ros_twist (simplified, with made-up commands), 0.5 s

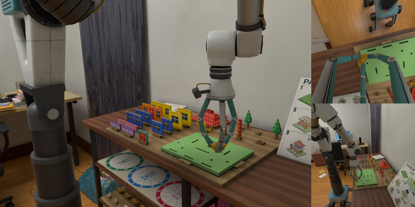R 373 -367 112, 0 0 -100, 69 72 0, 27, tips 0 -19 199, 17 11 199, -17 10 199. Base. Camera -210 -776 432, 62 74 -26, 76 -65 -4

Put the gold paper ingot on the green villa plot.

twist: {linear: {x: 0.000, y: 0.001, z: 0.089}, angular: {x: 0.00, y: 0.00, z: 0.00}}
gripper: {position: 0.012}
thumb: {thumb_x: 0.000, thumb_y: 0.000, thumb_z: 0.000}
index: {index_x: 0.000, index_y: 0.000, index_z: 0.000}
middle: {middle_x: 0.000, middle_y: 0.000, middle_z: 0.000}
cmd_vel: {linear: {x: 0.000, y: 0.000}, angular: {z: 0.000}}
